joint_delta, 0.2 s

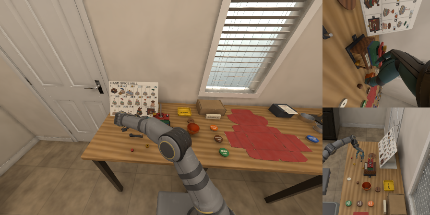R joints -35 47 25 66 -69 93 59, 482 255 136, -9 -68 -73, 99 -14 0, 33, tips 13 8 105, 13 71 105, 6 36 63. Torso joints 538. Base. Camera 25 165 662, 78 5 -63, 6 -100 0

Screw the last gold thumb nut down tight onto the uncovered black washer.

R553408537667541373621501t500500500i500500500m500500499 B500500500
